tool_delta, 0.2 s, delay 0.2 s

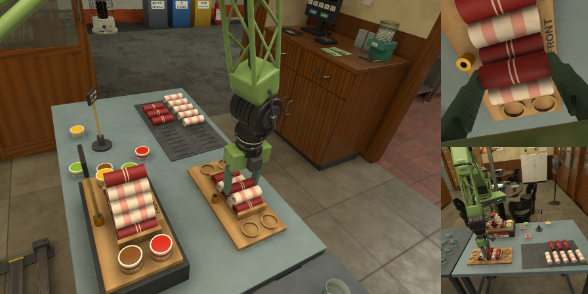R 105 535 543, 0 100 0, 88 0 47, 77. Base. Camera 595, 6 60 80, 100 -9 0

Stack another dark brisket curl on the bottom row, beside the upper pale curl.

R500500503500500500515 B500500500
